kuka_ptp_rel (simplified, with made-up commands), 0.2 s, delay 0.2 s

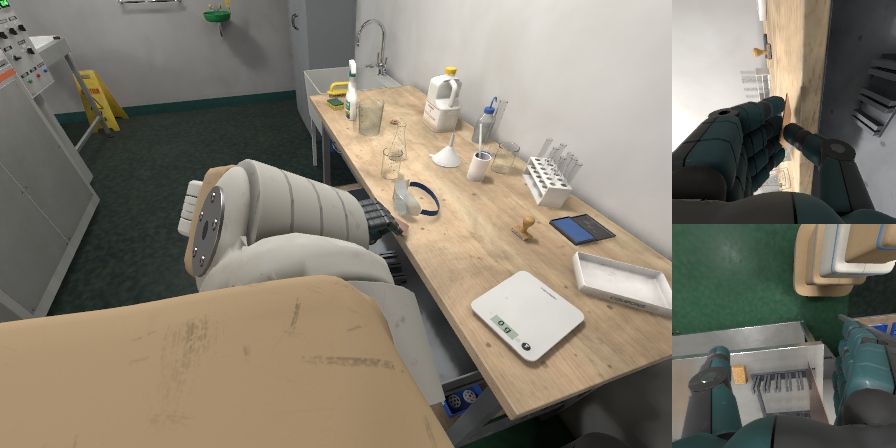R joints 6 64 142 -102 114 142, 289 -337 1108, 0 0 -100, 0 100 0, 156, tips 0 -96 181, 43 93 184, 14 93 184, -14 93 184, -43 93 184. L joints -34 54 65 25 41 33, 291 735 937, 96 16 -21, -21 0 -98, 0, tips 0 11 178, 43 -9 183, 14 -10 183, -14 -10 183, -43 -9 183. Torso joints 656. Camera 26 85 1561, 12 73 -67, 99 -16 0

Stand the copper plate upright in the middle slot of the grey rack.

L: PTP_REL {A1 -1.82, A2 2.09, A3 -1.04, A4 -3.85, A5 3.57, A6 -2.31}
L: GRIP(0.3)
